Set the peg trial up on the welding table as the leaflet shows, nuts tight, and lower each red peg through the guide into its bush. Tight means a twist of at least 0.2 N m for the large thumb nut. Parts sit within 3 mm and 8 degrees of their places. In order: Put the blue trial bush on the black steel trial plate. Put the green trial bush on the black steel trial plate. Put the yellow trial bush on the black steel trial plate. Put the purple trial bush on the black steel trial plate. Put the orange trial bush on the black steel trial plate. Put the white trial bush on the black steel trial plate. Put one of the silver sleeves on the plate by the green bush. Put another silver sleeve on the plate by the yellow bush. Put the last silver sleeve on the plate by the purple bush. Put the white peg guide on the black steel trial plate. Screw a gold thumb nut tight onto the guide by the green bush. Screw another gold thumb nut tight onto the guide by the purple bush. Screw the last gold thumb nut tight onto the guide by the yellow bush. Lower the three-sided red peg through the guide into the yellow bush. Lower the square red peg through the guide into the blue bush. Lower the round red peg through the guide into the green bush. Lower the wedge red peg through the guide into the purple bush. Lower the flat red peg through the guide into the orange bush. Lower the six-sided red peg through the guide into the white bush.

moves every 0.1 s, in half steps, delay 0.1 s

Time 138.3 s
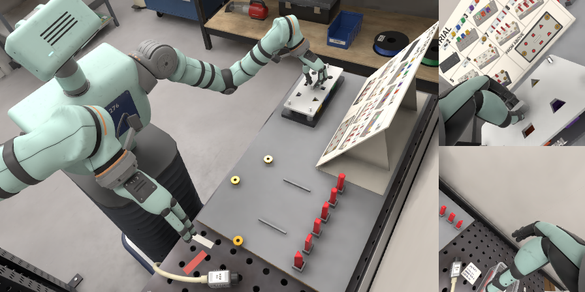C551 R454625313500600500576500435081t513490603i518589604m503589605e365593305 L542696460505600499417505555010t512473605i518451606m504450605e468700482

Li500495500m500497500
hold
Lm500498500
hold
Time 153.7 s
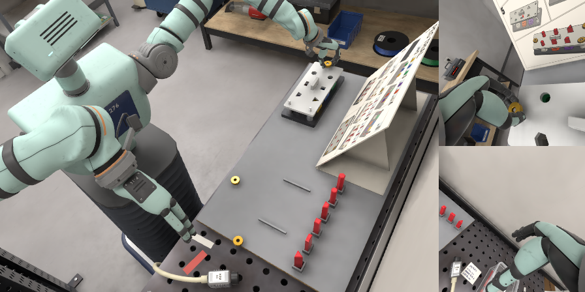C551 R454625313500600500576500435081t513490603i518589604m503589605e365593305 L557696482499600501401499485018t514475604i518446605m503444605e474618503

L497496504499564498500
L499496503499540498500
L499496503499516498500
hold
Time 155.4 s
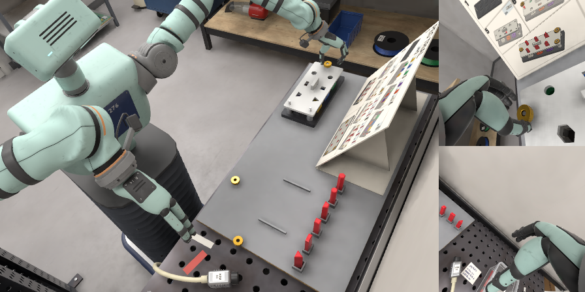C551 R454625313500600500576500435081t513490603i518589604m503589605e366593305 L562696485500600500401500514041t513491605i518439605m503438605e474620504

L519496497499478498500t498489499
L513496491499478498500t502489499
L508496485500478500500t505490500
L503494483502478499500t507493500
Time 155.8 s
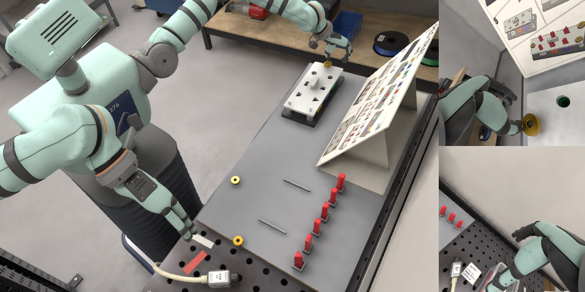C551 R454625313500600500576500435081t513490603i518589604m503589605e366593305 L566696485500600500400500498032t505482603i517438606m504438605e476623504

L495494482501478497500t509497501
L487496484499478498500t508502501
L481496489500478500500t506505501
L479496497500480500500t503507501
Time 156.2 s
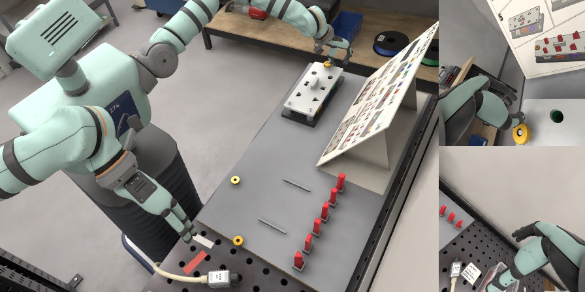C551 R454625313500600500576500435081t513490603i518589604m503589605e365593305 L565696481500600500402500482025t514475603i517438606m504438605e477624503

L478496505500480500500t501508501
L477498512500480500500t498509502
L479498515500480500500t497508501
L484496522500480500500t494507501
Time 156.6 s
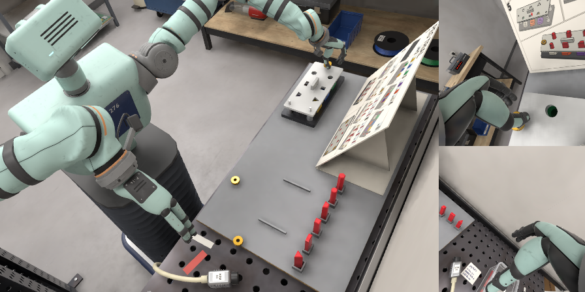C551 R454625313500600500576500435081t513490603i518589604m503589605e365593305 L561696482500600500406500466031t520482604i517438606m504438605e476622503

L490496525500480500500t493504500
L497498526500478500500t492501500
L506498524500478500500t492497499
L512498519502480499500t493493499
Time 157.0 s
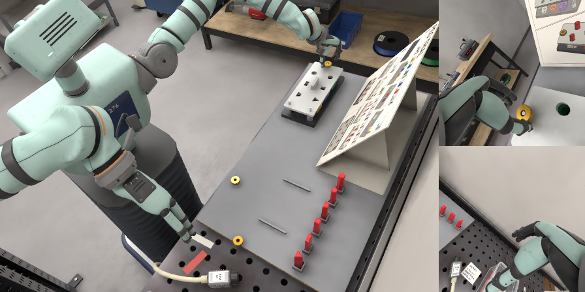C551 R454625313500600500576500435081t513490603i518589604m503589605e365593305 L560696487500600499413500451042t514493605i517438606m504438605e475622503

L515496512502480499500t496490499
L515496503500480500500t500488500
L516496496500480500500t504488500
L512496489500480500500t507490500
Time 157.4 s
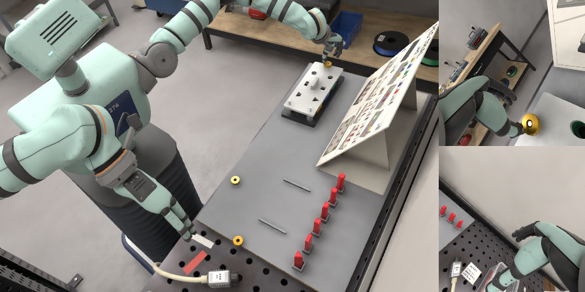C551 R454625313500600500576500435081t513490603i518589604m503589605e366593305 L563696489500600500421500438036t504486604i517438606m504438605e478626503

L507496483500478500500t510493500
L498498479500478500500t510499501
L489498479500480500500t509503501
L483498484500480500500t506507501
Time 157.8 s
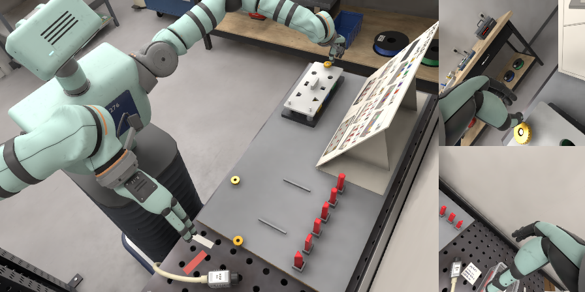C551 R455625313500600500576500435081t513490603i518589604m503589605e365593305 L564696486500600500432500427023t513473603i517438606m504438605e482632500

L478498489500478500500t503510502
L475498495500478500500t500512502
L471498501500480500500t497512502
L473498509500480500500t495510501
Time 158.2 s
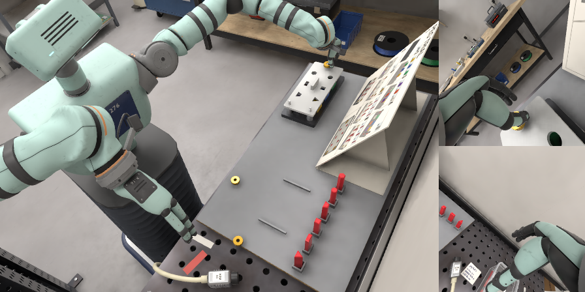C551 R454625313500600500576500435081t513490603i518589604m503589605e365593305 L561696484501600500445500416030t520480604i517438606m504438605e483633499

L477498516500480500500t494507500
L483496520501480502500t493503500
L491496522501480502500t493498499
L497498521500480500500t493494499
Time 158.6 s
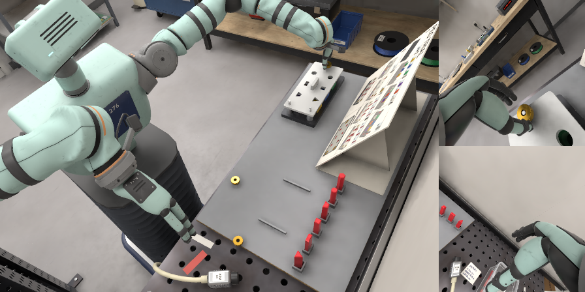C551 R454625313500600500576500435081t513490603i518589604m503589605e365593305 L557696487500600500459500409042t515493605i517438606m504438605e482632500

L504496521500480500500t495491499
L509496513500480500500t499488499
L513496507500478500500t503487500
L515496499500478500500t508488500
